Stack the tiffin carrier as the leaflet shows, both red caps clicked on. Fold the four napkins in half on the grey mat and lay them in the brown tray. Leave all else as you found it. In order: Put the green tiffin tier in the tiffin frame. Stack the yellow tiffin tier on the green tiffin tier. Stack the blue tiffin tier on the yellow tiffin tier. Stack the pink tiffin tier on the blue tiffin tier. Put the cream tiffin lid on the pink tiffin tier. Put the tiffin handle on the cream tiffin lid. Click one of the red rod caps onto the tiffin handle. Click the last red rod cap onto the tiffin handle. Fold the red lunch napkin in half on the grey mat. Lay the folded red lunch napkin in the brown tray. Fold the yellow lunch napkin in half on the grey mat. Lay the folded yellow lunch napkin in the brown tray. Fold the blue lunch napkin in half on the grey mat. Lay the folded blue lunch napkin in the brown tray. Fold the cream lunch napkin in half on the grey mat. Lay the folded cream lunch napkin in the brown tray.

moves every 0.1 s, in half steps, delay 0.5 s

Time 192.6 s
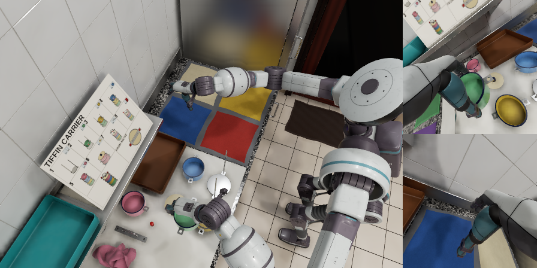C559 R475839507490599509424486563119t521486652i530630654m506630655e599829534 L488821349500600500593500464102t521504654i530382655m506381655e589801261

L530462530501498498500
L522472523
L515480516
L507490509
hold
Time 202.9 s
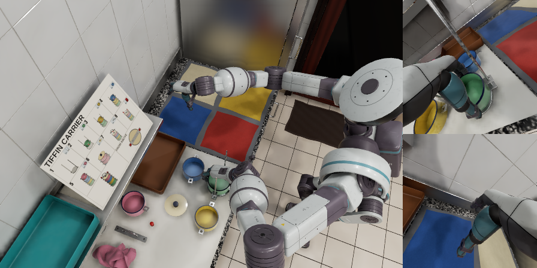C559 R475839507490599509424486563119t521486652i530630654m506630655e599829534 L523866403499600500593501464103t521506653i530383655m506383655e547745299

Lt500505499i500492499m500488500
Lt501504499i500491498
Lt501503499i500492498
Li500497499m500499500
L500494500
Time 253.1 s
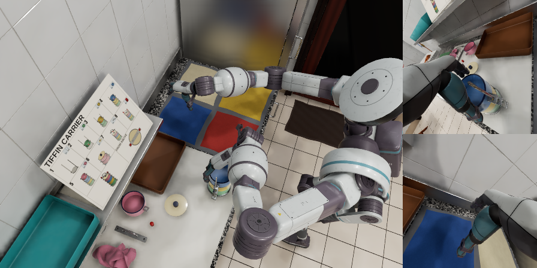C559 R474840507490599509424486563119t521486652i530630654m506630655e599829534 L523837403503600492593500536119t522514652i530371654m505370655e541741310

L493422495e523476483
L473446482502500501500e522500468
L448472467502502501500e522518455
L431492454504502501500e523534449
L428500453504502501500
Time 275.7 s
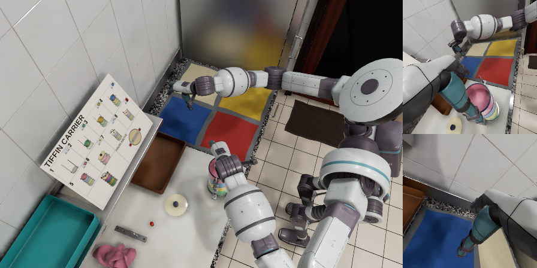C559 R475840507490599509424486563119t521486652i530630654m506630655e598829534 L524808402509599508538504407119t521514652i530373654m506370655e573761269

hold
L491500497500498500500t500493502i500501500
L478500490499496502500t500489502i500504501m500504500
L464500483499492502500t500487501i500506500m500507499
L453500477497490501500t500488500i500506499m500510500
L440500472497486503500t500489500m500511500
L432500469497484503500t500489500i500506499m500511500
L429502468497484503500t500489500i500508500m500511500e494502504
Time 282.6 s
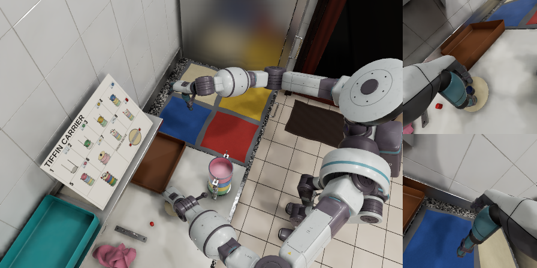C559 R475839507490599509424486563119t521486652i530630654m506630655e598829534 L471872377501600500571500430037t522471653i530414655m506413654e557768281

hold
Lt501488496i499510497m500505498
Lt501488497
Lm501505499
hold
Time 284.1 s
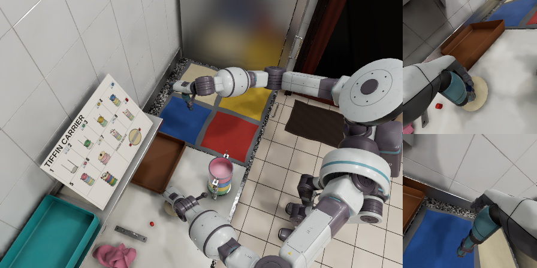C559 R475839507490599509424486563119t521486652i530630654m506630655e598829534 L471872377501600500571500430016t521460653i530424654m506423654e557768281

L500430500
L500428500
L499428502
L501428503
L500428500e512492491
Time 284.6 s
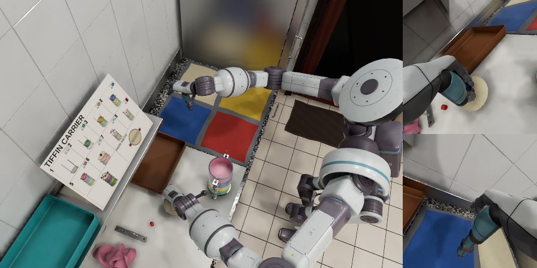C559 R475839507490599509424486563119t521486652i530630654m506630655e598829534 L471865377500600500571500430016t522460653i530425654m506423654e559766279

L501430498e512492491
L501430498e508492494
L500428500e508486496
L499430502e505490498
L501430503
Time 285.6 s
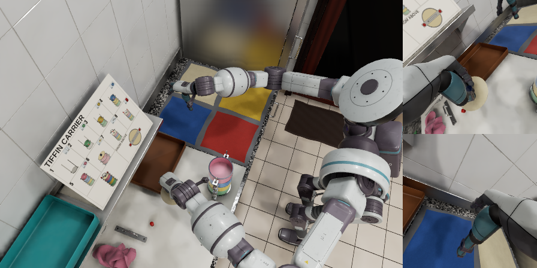C559 R475840507490599509424486563119t521486652i530630654m506630655e598829534 L471829377500600501571500430016t522460653i530425654m506423654e566760274

L547454523500488500500
L554466528500484500500
L559476530500484500500
L561484530500484500500
L563494531500484500500
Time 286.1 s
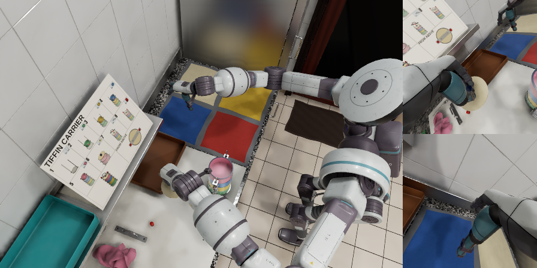C559 R475840507490599509424486563119t521486652i530630654m506630655e598829534 L474812378500600500571500430016t522460653i530425654m506423654e568757274

L564498529498486499500e500500500
L563500531498486499500
L563500531500486500500
L563500531500486500500
L563500531500486500500
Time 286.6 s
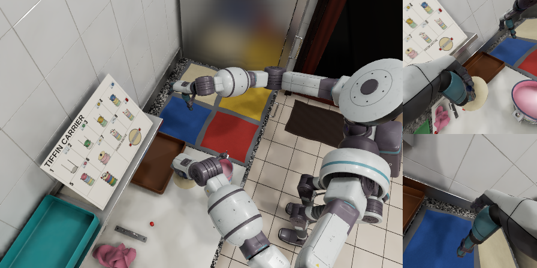C559 R475839507490599509424486563119t521486652i530630654m506630655e598829534 L488803385500600500580500439016t522460653i530425654m506423654e570755272

L563500531501486498500
L563502531499486497500
L563500531498484499500
L558508529500486500500
L545528522500490500500
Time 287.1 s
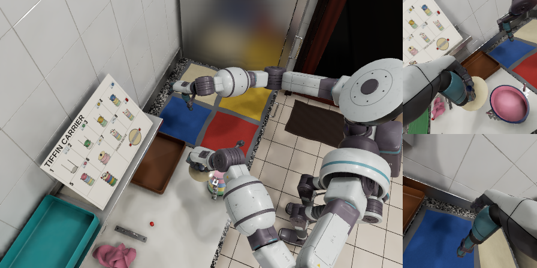C559 R474840507490599509424486563119t521486652i530630654m506630655e598829534 L504803393500600500587500450016t522460653i530425654m506423654e570753273

L528546512e485504512
L511554504e487516506
L500548500
L498536499
L500522500
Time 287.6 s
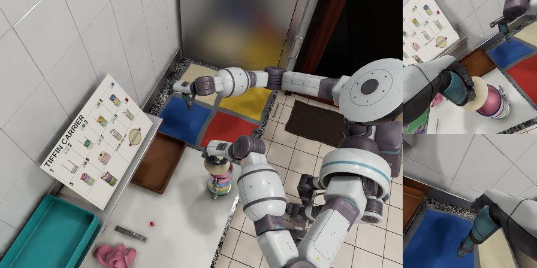C559 R475839507490599509424486563119t521486652i530630654m506630655e598829534 L520803401500600500593500462016t522460653i530425654m506423654e567746277

L502510501t503485496i499511496m500505498
hold
hold
hold
L500502500
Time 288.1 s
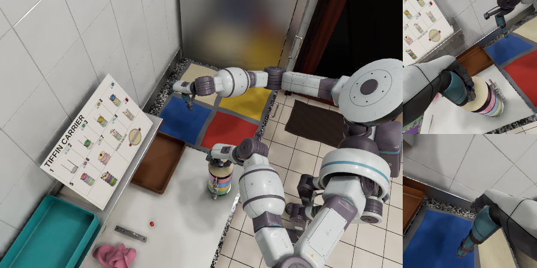C559 R474840507490599509424486563119t521486652i530630654m506630655e598829534 L523815403500600500593500464016t522460653i530425654m506423654e565748279

L502504501
L504508501
L502508501
L500508500
L500506500
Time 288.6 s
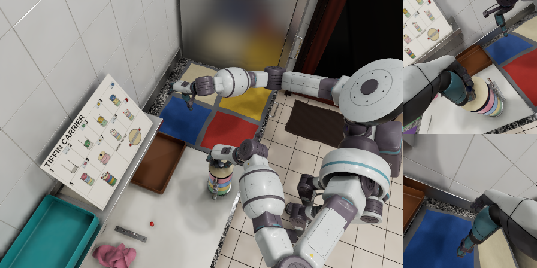C559 R475840507490599509424486563119t521486652i530630654m506630655e598829534 L523816403500600500593500464016t522461653i530425654m506424654e564749279

L500506500
L500506500
L500506500
L499506502
L499506502
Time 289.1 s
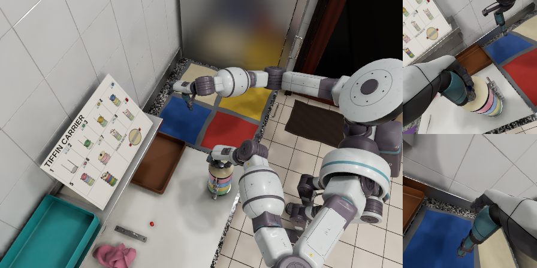C559 R475840507490599509424486563119t521486652i530630654m506630655e598829534 L523818403500600500593500464016t522461653i530425654m506424654e564749279

L500508500
L500508500
L501510498
L500500500
hold
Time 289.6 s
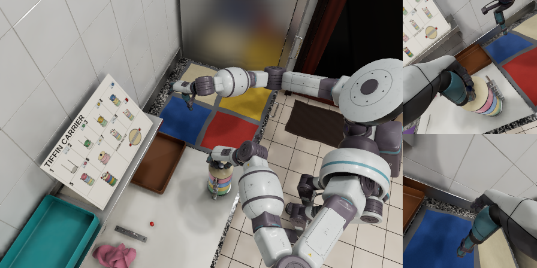C559 R475839507490599509424486563119t521486652i530630654m506630655e598829534 L523820403500600500593500464016t522461653i530425654m506424654e564749279

hold
hold
hold
hold
Lt500492498i500505498m500502499
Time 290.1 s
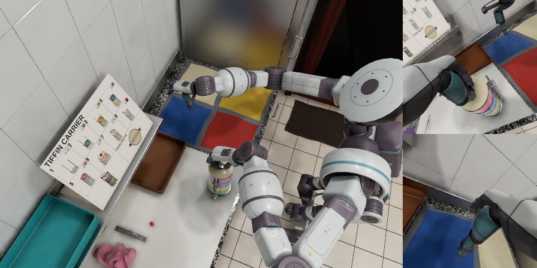C559 R475839507489599509424486563119t521486652i530630654m506630655e598829534 L523820403500600500593500464016t522460653i530425654m506424654e564749279

Lt499500500i500501500m500501500
Lt500501500i500499500m500499500
hold
Lt501501500i500499500m500499500
Li500499500m500498500
Lt500505500i500494500m500494500
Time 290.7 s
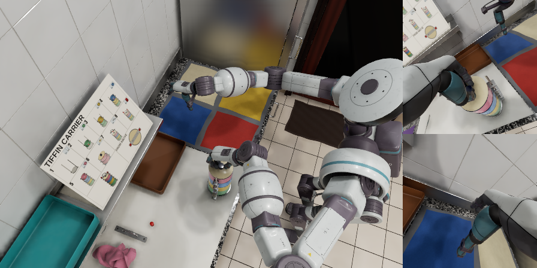C559 R475839507490599509424486563119t521486652i530630654m506630655e598829534 L523820403500600500593500464016t522461653i530424654m506423654e563749279

Lt500510500i500489500m500491500
Lt499511500i500489500
Lt499510500i500494500
Lt499504500i500497500
Lt500499500
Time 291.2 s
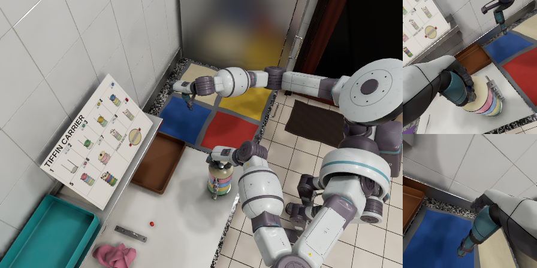C559 R475839507490599509424486563119t521486652i530630654m506630655e598829534 L523820403500600500593500464020t522463653i530422654m506421654e563749279

Lt500497500
Lt500497500
Lt500494499i500502500m500501500
Lt501488498i499507499m500503499
Lt501484497i499510498m500505499
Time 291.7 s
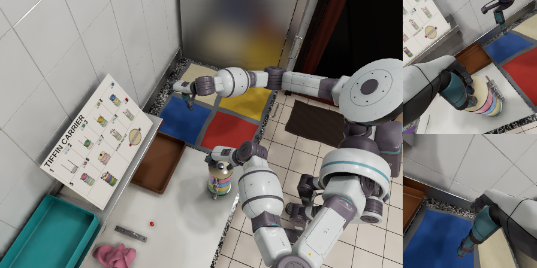C559 R475839507490599509424486563119t521486652i530630654m506630655e598829534 L523820403500600500593500464042t521474653i530412654m506413654e563749279

Lt500503501i500500501m500499501
Lt499509502
Lt499512502
Lt500505500i500496500
L500498500t500501500
L500488500i500497500
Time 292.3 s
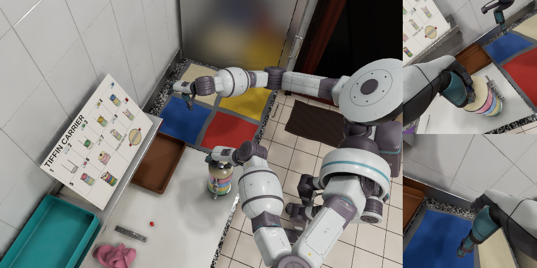C559 R475840507490599509424486563119t521486652i530630654m506630655e598829534 L523820403500600500593500464023t522461651i529419653m506416653e563749279

L500472500i500499500
L500454500
L497442497500498500500i500501500
L488442485499496502500
L475456474499490502500
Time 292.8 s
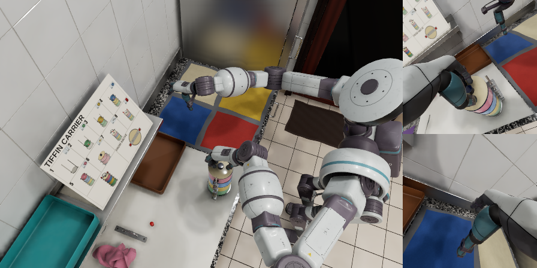C559 R475840507490599509424486563119t521486652i530630654m506630655e598829534 L523820403500600500593500464038t521472653i530413654m506413655e564749279

L463478461499480504500
L452494451501472504500
L446504444500468506500e511524483
L444504442499468508500e507528487
L442504441497468508500
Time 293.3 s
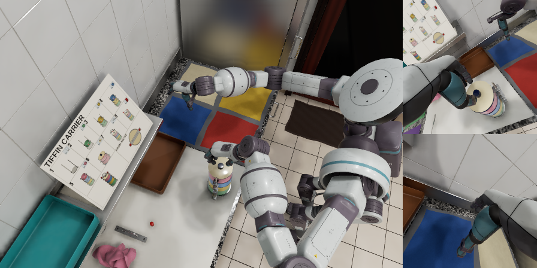C559 R475839507490599509424486563119t521486652i530630654m506630655e598829534 L522808402499600500594501466038t521471653i530413655m506413655e566746278

L441504441497468508500
L441506441499468508500
L441506441499470508500
L441506439497470508500
L441504439497468508500
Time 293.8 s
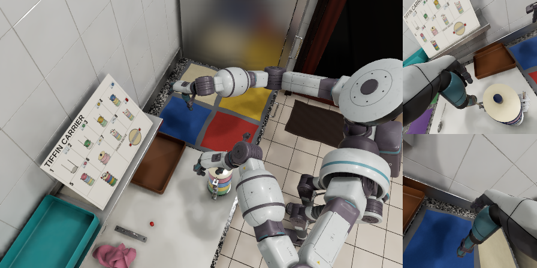C559 R475839507490599509424486563119t521486652i530630654m506630655e598829534 L509806388495600499599505490038t521471653i530413655m506413655e569750274

L441504441499468508500
L442508443499466508500
L442514443497466508500
L441518445497466508500e482502515
L442526448497466508500e479502516
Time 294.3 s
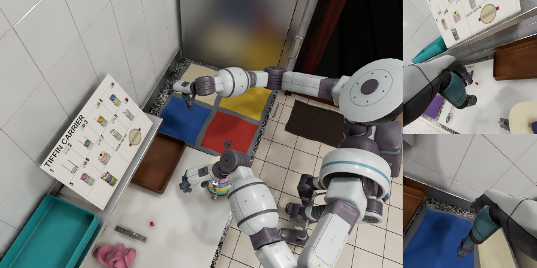C559 R475839507490599509424486563119t521486652i530630654m506630655e598829534 L494808373490599497598510517038t521471653i530413655m506413655e571754272

L443536452497466508500
L443544456495470507500
L446552462494472504500
L450558467494474504500
L453562472494474504500
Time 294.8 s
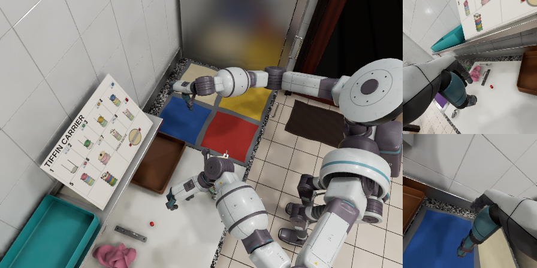C559 R475839507490599509424486563119t521486652i530630654m506630655e598829534 L480811358486599493588516544038t521471653i530413655m506413655e570754273

L454568475494474504500
L454568475496472505500
L456568476496472505500
L456568476494474504500
L456568476494474504500
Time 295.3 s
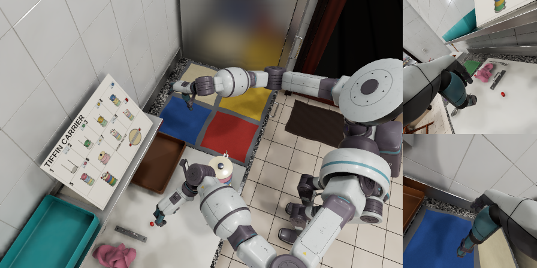C559 R475839507490599509424486563119t521486652i530630654m506630655e598829534 L466823347485598486574521564038t521471653i530413655m506413655e562752280

L456566476496474505500e453526553
L459562479496472505500
L460558481494472504500
L458556487494476504500
L453552494497484503500
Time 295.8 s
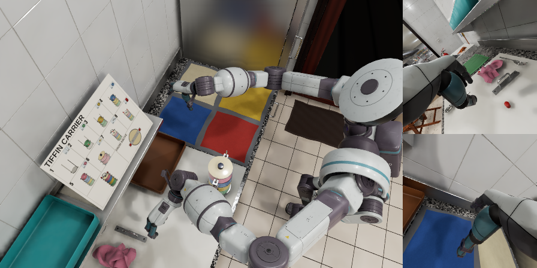C559 R475839507490599509424486563119t521486652i530630654m506630655e598829534 L455840340486597478556526579038t521471653i530413655m506413655e550752292

L444550503499492502500
L436548513
L432544523
L433538527
L437526528
